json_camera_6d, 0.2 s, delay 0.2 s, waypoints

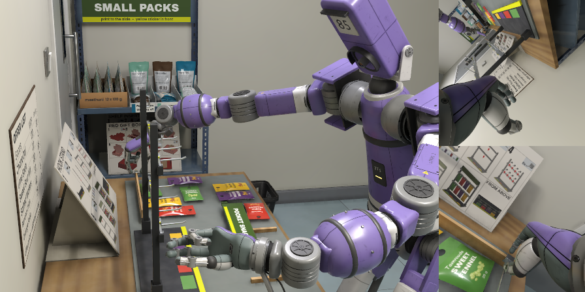R -292 84 1954, -6 95 30, -98 0 -21, 12, tips 15 28 124, 15 66 126, 7 44 74, -10 40 66. L -75 199 1013, -93 -2 -37, 36 20 -91, 40, tips 15 -19 125, 24 -74 125, 7 -74 125, -10 -40 66. Base. Camera 757, 2 -95 -31
{"right": {"position": [-0.292, 0.084, 1.954], "rotation": [0.197, 0.308, -0.931, -0.979, 0.002, -0.206], "gripper": 0.012, "thumb": [0.015, 0.028, 0.124], "index": [0.015, 0.066, 0.126], "middle": [0.007, 0.044, 0.074], "ring": [-0.010, 0.040, 0.066]}, "left": {"position": [-0.075, 0.199, 1.013], "rotation": [-0.086, 0.981, 0.176, 0.358, 0.195, -0.913], "gripper": 0.040, "thumb": [0.015, -0.019, 0.125], "index": [0.024, -0.074, 0.125], "middle": [0.007, -0.074, 0.125], "ring": [-0.010, -0.040, 0.066]}, "base": [0.000, 0.000, 0.000]}

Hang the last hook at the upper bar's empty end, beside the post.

{"right": {"position": [-0.292, 0.086, 1.955], "rotation": [0.196, 0.310, -0.930, -0.979, 0.002, -0.205], "gripper": 0.010, "thumb": [0.015, 0.029, 0.125], "index": [0.015, 0.063, 0.126], "middle": [0.007, 0.044, 0.074], "ring": [-0.010, 0.041, 0.065]}, "left": {"position": [-0.075, 0.198, 1.013], "rotation": [-0.079, 0.982, 0.174, 0.351, 0.191, -0.917], "gripper": 0.040, "thumb": [0.014, -0.019, 0.124], "index": [0.024, -0.074, 0.125], "middle": [0.007, -0.074, 0.125], "ring": [-0.010, -0.040, 0.066]}, "base": [0.000, 0.000, 0.000]}
